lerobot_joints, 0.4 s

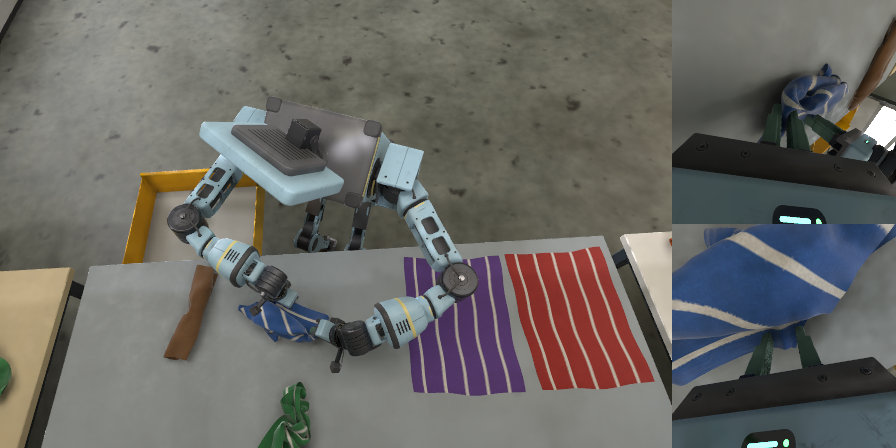R joints 126 12 -95 94 92 -86 91, 489 4 816, 0 0 -100, -16 -99 0, 32. L joints 118 49 -87 97 115 -61 40, 548 142 840, 0 -64 -77, 0 -77 64, 9. Torso joints 299. Base. Camera 707 327 2000, -41 -20 -89, -34 94 -5
{"right_j1.pos": 126.4, "right_j2.pos": 12.3, "right_j3.pos": -94.6, "right_j4.pos": 94.0, "right_j5.pos": 91.8, "right_j6.pos": -86.0, "right_j7.pos": 90.8, "right_grip.pos": 29, "left_j1.pos": 117.8, "left_j2.pos": 49.0, "left_j3.pos": -87.0, "left_j4.pos": 97.2, "left_j5.pos": 115.2, "left_j6.pos": -60.6, "left_j7.pos": 39.9, "left_grip.pos": 8, "t1.pos": 298.6, "forward.pos": 0.0, "left.pos": 0.0, "turn_left.pos": 0.0}

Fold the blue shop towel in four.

{"right_j1.pos": 126.1, "right_j2.pos": 12.0, "right_j3.pos": -94.7, "right_j4.pos": 93.5, "right_j5.pos": 91.7, "right_j6.pos": -85.9, "right_j7.pos": 90.7, "right_grip.pos": 18, "left_j1.pos": 117.8, "left_j2.pos": 48.9, "left_j3.pos": -87.0, "left_j4.pos": 97.1, "left_j5.pos": 115.2, "left_j6.pos": -60.7, "left_j7.pos": 39.9, "left_grip.pos": 5, "t1.pos": 298.5, "forward.pos": 0.0, "left.pos": 0.0, "turn_left.pos": 0.0}
